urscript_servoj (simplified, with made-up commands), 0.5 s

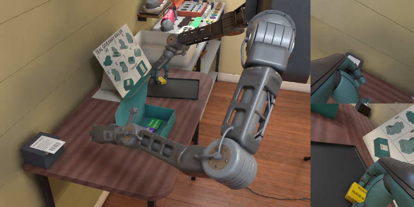R joints 32 44 -40 44 102 -55 -84, 549 -459 859, 0 1 -100, 63 77 1, 31, tips 16 20 125, 21 67 126, 4 65 126, -13 64 122. L joints 7 55 -37 103 7 -12 115, 552 223 1013, 36 -79 -50, -91 -42 0, 31, tips 15 -24 124, 21 -70 125, 4 -70 125, -12 -70 122. Torso joints 612. Base. Camera 71 1099 1741, 26 -80 -54, -95 -30 -2
right: servoj([0.5668, 0.7748, -0.6975, 0.7698, 1.7856, -0.9520, -1.4578])
right: rq_move(173)
right: set_thumb([0.016, 0.020, 0.125])
right: set_index([0.021, 0.067, 0.126])
right: set_middle([0.004, 0.065, 0.126])
right: set_ring([-0.013, 0.064, 0.122])
left: servoj([0.1264, 0.9520, -0.6536, 1.7959, 0.1203, -0.2124, 2.0029])
left: rq_move(173)
left: set_thumb([0.015, -0.024, 0.124])
left: set_index([0.021, -0.070, 0.125])
left: set_middle([0.004, -0.070, 0.125])
left: set_ring([-0.012, -0.070, 0.122])
set_torso([0.612])
set_base([0.000, 0.000, 0.0000])

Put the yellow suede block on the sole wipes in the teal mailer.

right: servoj([0.4816, 1.0051, -0.7414, 1.1986, 1.7521, -0.8302, -1.0688])
right: rq_move(218)
right: set_thumb([0.016, 0.037, 0.122])
right: set_index([0.020, 0.058, 0.123])
right: set_middle([0.005, 0.060, 0.124])
right: set_ring([-0.013, 0.064, 0.121])
left: servoj([0.1246, 0.9540, -0.6511, 1.7980, 0.1201, -0.2117, 2.0039])
left: set_thumb([0.016, -0.024, 0.125])
left: set_ring([-0.012, -0.069, 0.122])
set_base([0.000, 0.000, -0.0001])
